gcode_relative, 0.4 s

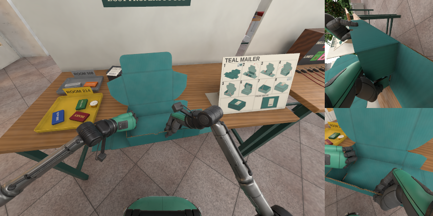R 406 -18 838, -28 51 -82, 96 15 -23, 0, tips 14 32 124, 21 43 123, 4 47 124, -12 48 118, -27 48 108. L 487 168 821, 78 21 -59, -16 98 13, 0, tips 13 -38 122, 22 -51 126, 5 -51 121, -13 -48 121, -28 -50 109. Base. Head 0 39. Camera 144 -1 1280, 68 0 -73, 0 -100 0

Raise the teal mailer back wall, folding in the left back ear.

T2 G91 G1 X-1.9 Y0.0 Z-7.3 A-0.2 B0.0 C0.2 S0.0
